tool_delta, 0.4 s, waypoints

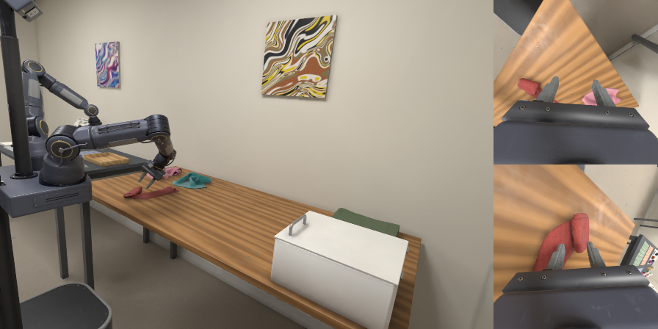R -513 468 1379, -57 82 7, -81 -58 10, 43. L -831 338 1584, 25 97 4, -15 0 99, 66. Base. Camera 550, 2 23 97, 100 -8 0

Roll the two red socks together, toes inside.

R500518502529501499504 L500500500500500500500 B500500500
